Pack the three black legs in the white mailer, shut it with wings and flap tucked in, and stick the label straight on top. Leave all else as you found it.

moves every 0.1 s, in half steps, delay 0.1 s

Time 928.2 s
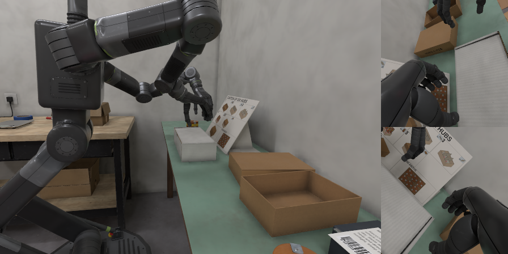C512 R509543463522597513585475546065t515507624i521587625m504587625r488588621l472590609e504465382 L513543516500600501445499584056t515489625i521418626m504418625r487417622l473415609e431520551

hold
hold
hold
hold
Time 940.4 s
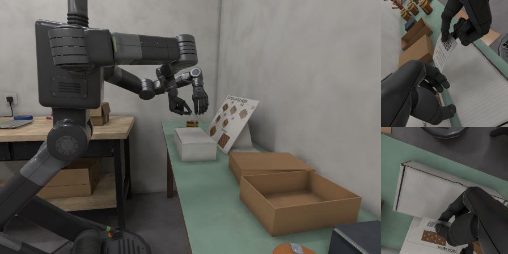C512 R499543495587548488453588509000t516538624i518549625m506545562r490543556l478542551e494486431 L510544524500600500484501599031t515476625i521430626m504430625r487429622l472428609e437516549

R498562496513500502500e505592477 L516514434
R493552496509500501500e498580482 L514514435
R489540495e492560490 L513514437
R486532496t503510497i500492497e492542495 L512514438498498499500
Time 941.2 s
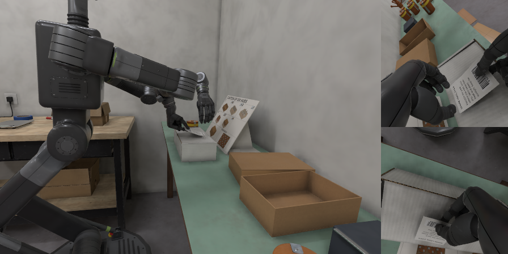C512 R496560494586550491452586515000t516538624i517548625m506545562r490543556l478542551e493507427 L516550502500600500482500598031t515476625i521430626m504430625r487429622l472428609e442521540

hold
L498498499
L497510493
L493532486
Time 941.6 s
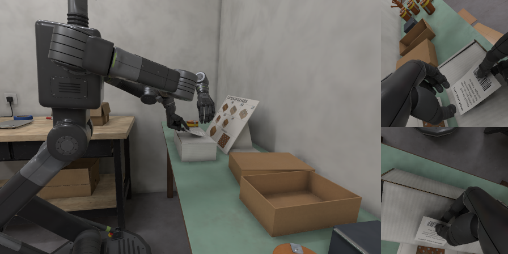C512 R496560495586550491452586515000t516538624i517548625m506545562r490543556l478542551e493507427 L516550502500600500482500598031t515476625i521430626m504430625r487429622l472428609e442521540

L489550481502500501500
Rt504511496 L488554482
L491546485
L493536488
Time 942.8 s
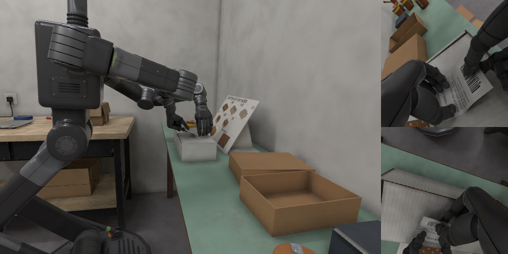C512 R496560495586550491452586515000t516538624i517549625m506545562r490543556l478542551e493507427 L513565498501600501482499598030t516476625i521430626m504430625r487429622l472428609e439528538

R499496497t501503499i500498499
R499494497t500499500i500501500 Lt499501500i499500500
R499492497t500499500 Lt500499500i500501500
R499492497t501499500i500503501 Lt500494499i500504499m500501500
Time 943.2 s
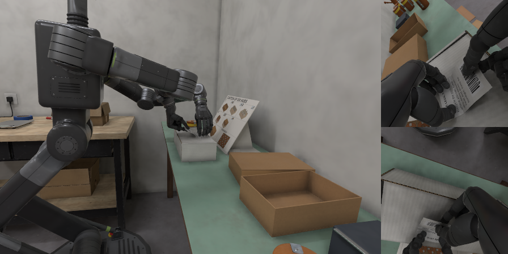C512 R496560495586550491452586515000t516536624i517548624m506545562r490543556l478542551e493506427 L513565498501600500482500598031t515477624i521431625m504430625r487429622l472428609e439528538

R495492497t500499499i499504501 Lt500490499i500506499m500502500
R489492495t501495499i499509501m500500502r500499501l500499501
R481492492t499489500i497520499m500499506r500499502l500500503 Lm500502500
R472492489t499491501i497521498m500498507r500498506l501498505 Lt500495499i500499500
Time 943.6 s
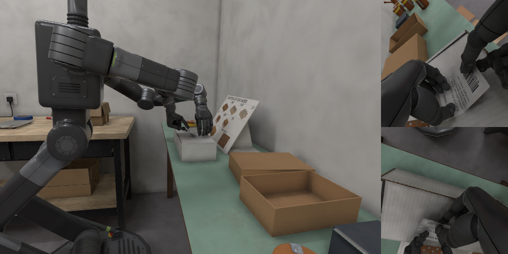C512 R496559494586550491452586515001t516533623i516553626m506545563r490542556l478541551e493506427 L514565498501600501482499598023t516472623i521436624m504432625r487429622l472428609e439528538

R457492482t499496501i498520496m500499507r500499504l500499503 Lt500498500i500497500
R450492470t500501501i499514497m500500505r500497504l501498505 Lt499503501i500496501m500498501
R451484454t500503500i500499501m500501504r500498503 Lt499505501i500496501m500497501
R460474433i501491502m500500503r500499503l501499503e518492469 Lt499506501i500496501
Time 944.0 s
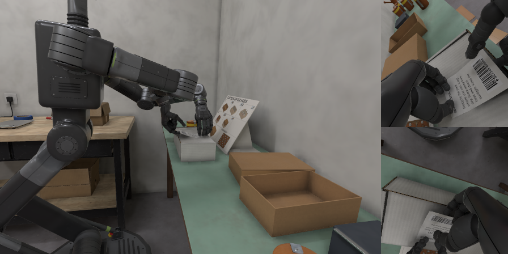C512 R487558490586550491452586515018t515527625i514577623m506543572r490540562l478539557e494507426 L513565498501600500482500598018t516468623i521435624m504434624r487429622l472428609e439528538

R475458417i501488502m500500502r500500502l500500502e534456455
R488444404500500500500e543422445 Lt499505501
R504436402r500501502e540416435 Lt500505501
R511438414i500498500e533416435 Li500496501
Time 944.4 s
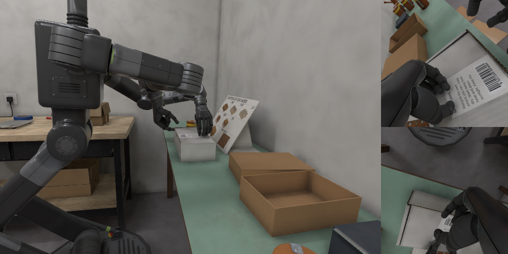C512 R483549473587549492452586515011t515529624i515566626m506543574r490539564l478539559e501495415 L513565498501600500482500598021t516470623i521435624m504433624r487429622l472428609e439528538

R510458444e518438457
R505482477 Lm500498501
hold
Lt499504501
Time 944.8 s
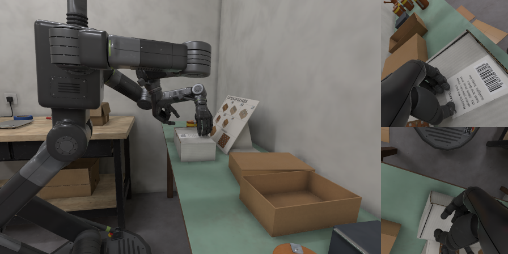C512 R485542464586550492452586515010t515529624i515565626m506543574r490540566l478539560e504487409 L514565498500600500482500598023t516471623i521434624m504432625r487429622l472428609e439528538

hold
hold
L497504501
L500502500
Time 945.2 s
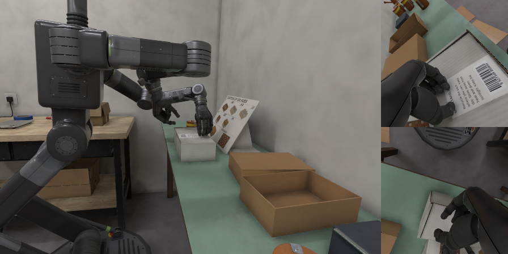C512 R485542464586550492452586515010t515529624i515565626m506543574r490540566l478539560e503487409 L513565498500600500482500598024t516472623i521434624m504432625r487429622l472428609e439528538

L504502501502498501500
L509502501502496501500
L511502502500494500500
L512504503500494500500
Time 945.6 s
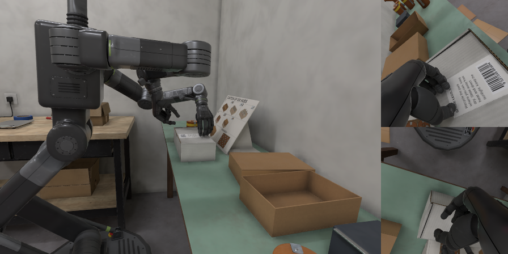C512 R485542464586550491452586515010t515529624i515565626m506543574r490540566l478539560e503487409 L515565498500600501480499598027t516474624i521432625m504431625r487429622l472428609e440527537

L511504502500494500500
L508504503
hold
hold
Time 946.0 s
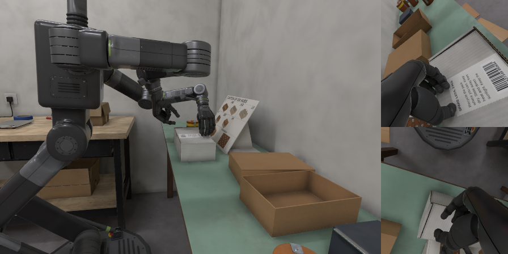C512 R485542464586550492452586515010t515529624i515565626m506543574r490540566l478539560e503487409 L517565498500600500478500597028t517474624i521431625m504431625r487429622l472428609e441527537

hold
Rt500494500i500505500 L500496500
Rt500489500i500511500 L496490499
Rt500485500i500515500 L474488495
Rt500489500 L449488491t500501500i500499500m500499500
L436494489e454518534
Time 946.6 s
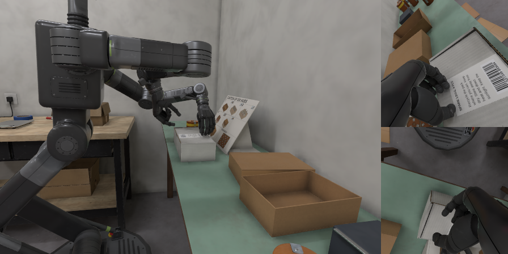C512 R485542464586550491452586515028t515517624i515577626m506543574r490540566l478539560e503487409 L514564498500600501477499597029t515475624i521431625m504431625r487429622l472428609e437529539

L438500488t500501500
L453510491
L474514493
L491512496
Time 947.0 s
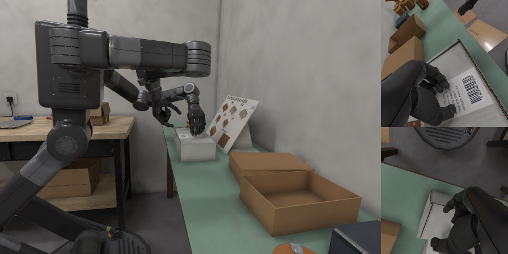C512 R485542464586550492452586515034t515513624i515580626m506543574r490540566l478539560e504487409 L503565496500600501477499597031t515476624i521430625m504430625r487429622l472428609e430532544

L499508497
L509506501
L517506504
L523506505
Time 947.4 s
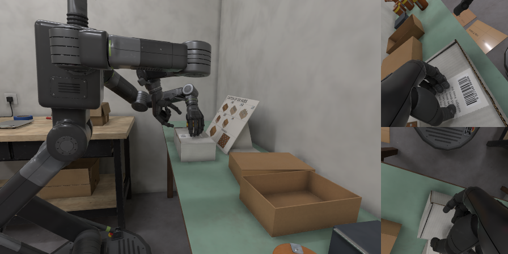C512 R484542464586550492452586515034t515513624i515580626m506543574r490540566l478539560e504487409 L503565496500600500477500597031t516476624i521430625m504431625r487429622l472428609e431532543

L524506504m499499501
L524506504
L521506504t497501501i500500501
L515506503m500498502
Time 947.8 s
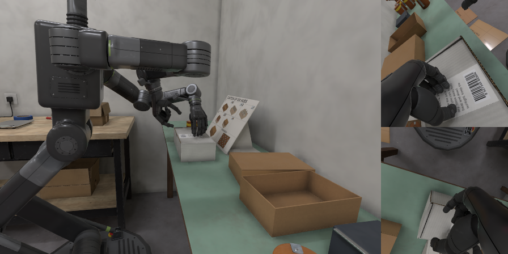C512 R485542464586550491452586515034t515513624i515580626m506543574r490540566l478539560e504488409 L508565497500600500477500597030t517476624i521430625m504431625r487429622l472428609e434530541

L504508501
L487508498i499499500m500498501
L469510496t496501500m500497501
L457510493
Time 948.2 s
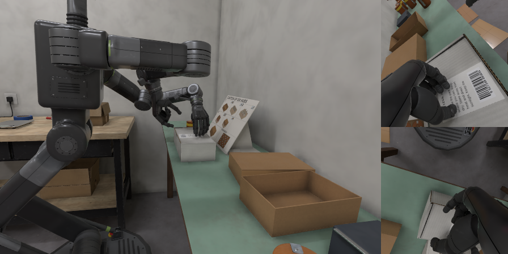C512 R485542464586550491452586515034t515513624i515580626m506543574r490540566l478539560e504488409 L508565497500600500477500597030t513476625i521431626m504431625r487429622l472428609e433531542

L453510491i500499500m500497501
L453508491t502500500
L453510491t504501500
L453508491t505500500
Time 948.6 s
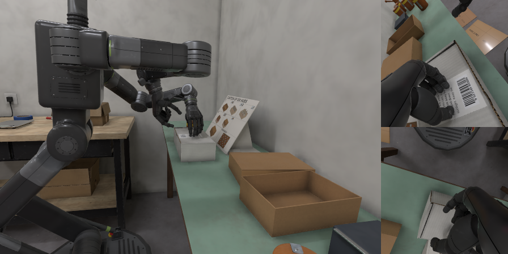C512 R485542464586550491452586515034t515513624i515580626m506543574r490540566l478539560e504488409 L500565495501600500477500597032t512476625i520430626m504430625r487429622l472428609e426533545

L456508491i501500500
L470508495t503500500m501498501
Li501501500
L496496499m501499501
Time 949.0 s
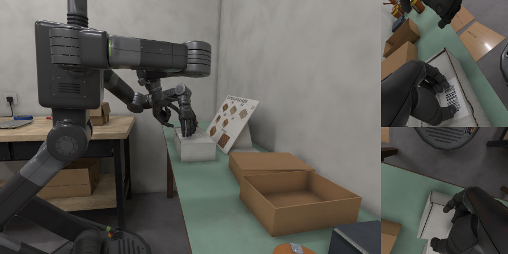C512 R485542464586550492452586515034t515513624i515580626m506543574r490540566l478539560e504488409 L493566494501600500477500597032t515476624i521430626m504429625r487429622l472428609e422535547

L496480499
L497450505502500501500
L498426518500496500500t499500500m500501499
L498420547500490500500
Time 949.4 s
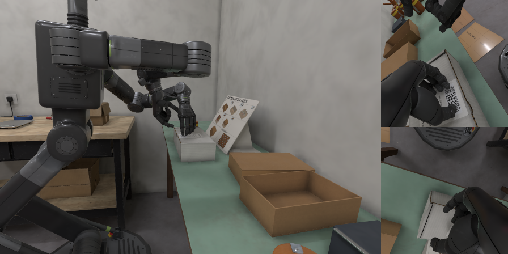C512 R485542464586550491452586515034t515513624i515580626m506543574r490540566l478539560e504488409 L493560495500600501477499597032t516476625i522431626m505428626r487429622l472428609e423532549

L497428574500484500500m499501499
L496432590500480500500
L495436592500480500500
L496436590500480500500
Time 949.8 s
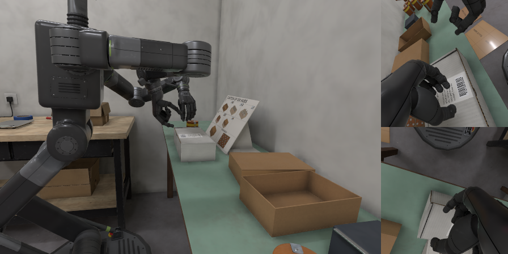C512 R485542464586550492452586515034t515513624i515580626m506543574r490540566l478539560e503487409 L492545510500600500466500594031t515476625i522431626m504430625r487429622l472428609e419524557

L497438586500482500500
L497460553499488502500
L499482521
hold
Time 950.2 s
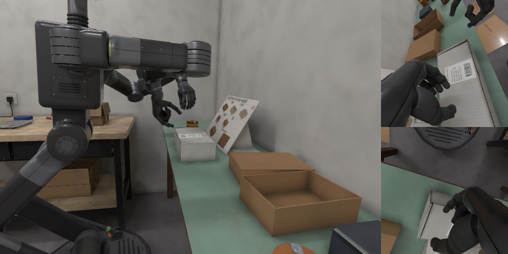C512 R485542464586550491452586515034t515513624i515580626m506543574r490540566l478539560e504488409 L491536525500600499456501590031t515476625i522431626m504430625r487429622l472428609e416520561

hold
hold
L498498499501500498500
hold
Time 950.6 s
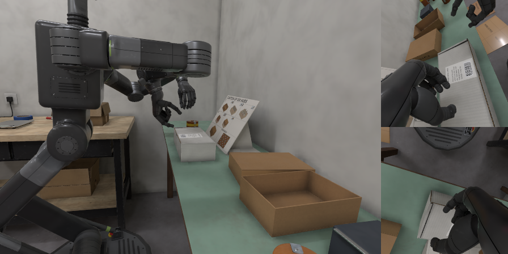C512 R485542464586550491452586515034t515513624i515580626m506543574r490540566l478539560e504488409 L492536525500600500456500590031t515476625i522431626m504430625r487429622l472428609e416520561

hold
hold
hold
hold
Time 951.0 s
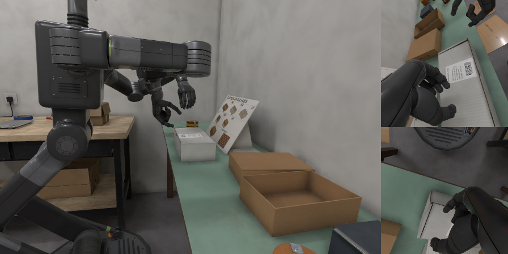C512 R485542464586550491452586515034t515513624i515580626m506543574r490540566l478539560e504488409 L492536525500600500456500590031t515476625i522431626m504430625r487429622l472428609e416520561

hold
hold
hold
hold
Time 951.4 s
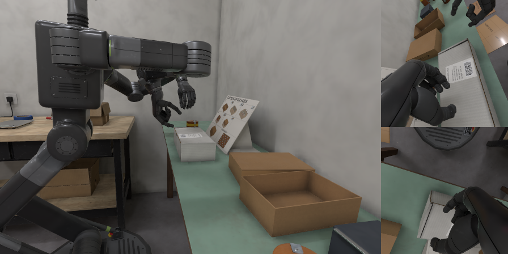C512 R485542464586550491452586515034t515513624i515580626m506543574r490540566l478539560e504488409 L492536525500600500456500590031t515476625i522431626m504430625r487429622l472428609e416520561

hold
hold
hold
hold
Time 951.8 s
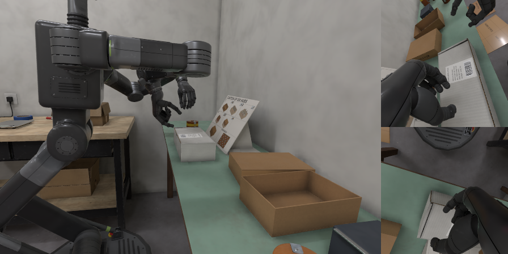C512 R485542464586550491452586515034t515513624i515580626m506543574r490540566l478539560e504488409 L492536525500600500456500590031t515476625i522431626m504430625r487429622l472428609e416520561

done
